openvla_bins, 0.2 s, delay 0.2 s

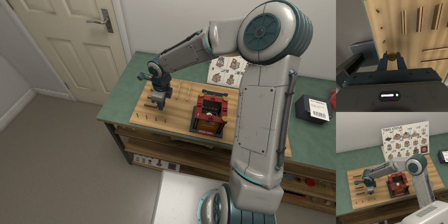R -28 -32 756, 0 58 82, 29 -78 55, 24. Camera 710, 0 -58 -81

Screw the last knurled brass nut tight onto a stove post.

146 129 117 128 95 79 42
